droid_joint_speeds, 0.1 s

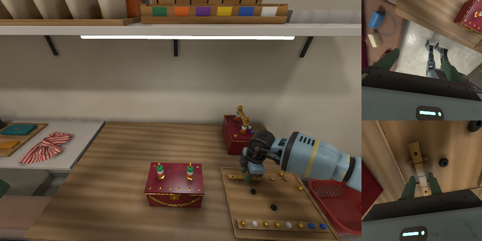R joints 78 55 -80 93 -108 77 -42, 479 -344 826, 0 0 -100, -99 16 0, 33. L joints 133 69 -75 130 -56 112 -111, 289 301 1205, 0 0 -100, 0 -100 0, 110. Torso joints 474. Base. Head -7 37. Camera 153 -11 1408, 79 -10 -60, -12 -99 0

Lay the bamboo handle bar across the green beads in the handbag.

[-0.07, -0.02, -0.02, -0.05, -0.04, -0.09, -0.02, 0.70, 0.00, 0.00, 0.00, 0.00, 0.00, 0.00, 0.00, 0.00, 0.000, 0.000, 0.000, 0.00, 0.00, 0.00]
